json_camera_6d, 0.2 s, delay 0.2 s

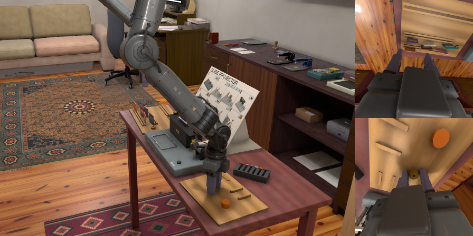R 125 239 1227, -1 92 38, -50 33 -80, 33. L -172 -181 1834, -1 92 39, 29 37 -88, 59. Base. Camera 718, 1 -92 -39
{"right": {"position": [0.125, 0.239, 1.227], "rotation": [0.869, 0.197, -0.454, -0.495, 0.331, -0.803], "gripper": 0.033}, "left": {"position": [-0.172, -0.181, 1.834], "rotation": [0.957, -0.104, 0.271, 0.290, 0.373, -0.882], "gripper": 0.059}, "base": [0.000, 0.000, 0.000]}

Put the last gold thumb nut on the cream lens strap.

{"right": {"position": [0.125, 0.239, 1.228], "rotation": [0.869, 0.197, -0.455, -0.496, 0.331, -0.803], "gripper": 0.000}, "left": {"position": [-0.173, -0.181, 1.834], "rotation": [0.957, -0.104, 0.271, 0.290, 0.373, -0.881], "gripper": 0.059}, "base": [0.000, 0.000, 0.000]}
